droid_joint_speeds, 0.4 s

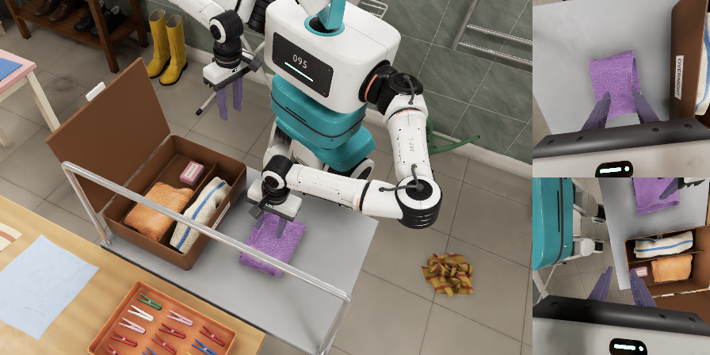R joints 120 36 -93 127 -62 87 -2, 297 -104 272, 0 0 -100, 100 3 0, 41. L joints 91 45 -104 116 -96 76 -88, 397 166 82, 1 -3 -100, 34 -94 4, 50. Torso joints 383. Base. Camera 829 547 1066, -44 -42 -79, -72 69 4

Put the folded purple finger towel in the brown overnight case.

[-0.01, 0.00, -0.01, 0.01, -0.02, -0.01, 0.01, 0.68, -0.17, 0.78, -0.10, 0.27, -0.18, -0.52, -0.50, 0.61, 0.008, 0.000, 0.000, 0.000]
